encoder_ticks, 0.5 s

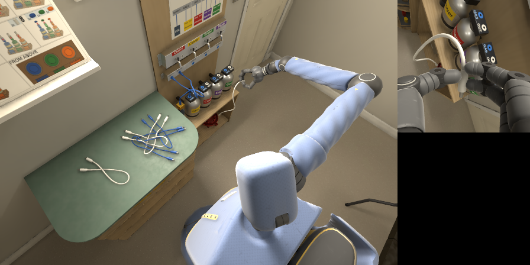R joints 29 101 -55 92 -25 28 113, 639 -818 870, 58 33 -75, 81 -33 49, 5, tips 0 -16 158, 15 10 160, -15 14 160. Torso joints 641. Base. Camera 153 157 1950, 32 -36 -88, -69 -72 5
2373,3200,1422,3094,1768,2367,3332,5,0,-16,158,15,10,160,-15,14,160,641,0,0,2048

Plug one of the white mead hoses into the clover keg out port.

2459,3135,1143,3107,2333,2362,3741,0,0,1,148,15,-5,151,-15,-1,152,641,0,0,2048
